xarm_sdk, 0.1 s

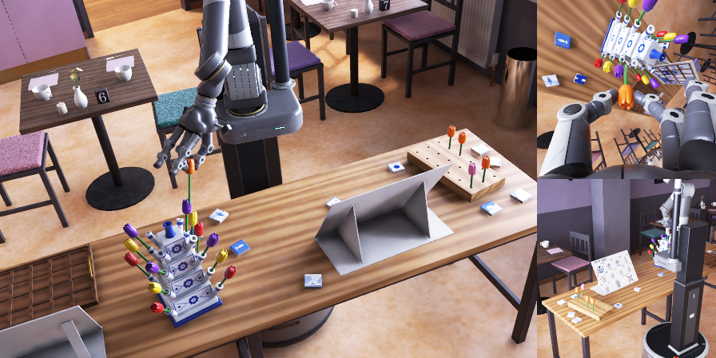R 409 -216 408, 25 -42 -88, 62 -62 47, 20, tips 0 -24 175, 30 101 174, 0 19 178, -30 100 175. Base. Camera 1730 -144 1296, -79 9 -60, 19 98 -10
arm.set_servo_cartesian([408.9, -216.2, 408.3, 151.7, 6.1, 41.7])
arm.set_gripper_position(113)
arm.move_thumb(0.0, -24.2, 175.2)
arm.move_index(30.3, 101.0, 174.1)
arm.move_middle(0.0, 19.5, 177.6)
arm.move_ring(-30.3, 99.7, 174.8)
base.move(0.0, 0.0, 0.0)

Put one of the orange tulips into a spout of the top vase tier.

arm.set_servo_cartesian([415.1, -240.6, 408.1, 150.5, 6.2, 41.5])
arm.set_gripper_position(32)
arm.move_thumb(0.0, -15.6, 172.5)
arm.move_middle(0.0, 6.2, 172.4)
arm.move_ring(-30.3, 99.4, 174.9)
